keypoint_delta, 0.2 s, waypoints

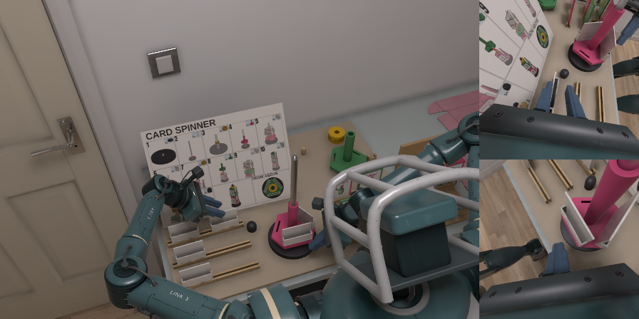R 132 1109 723, -54 84 0, 2 1 100, 0. L -125 1080 834, 68 70 21, 28 1 -96, 25. Base. Camera 1202, -4 73 69, 100 6 0

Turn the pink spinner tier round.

R495506514505504499507503508 L492502506500500500500500500
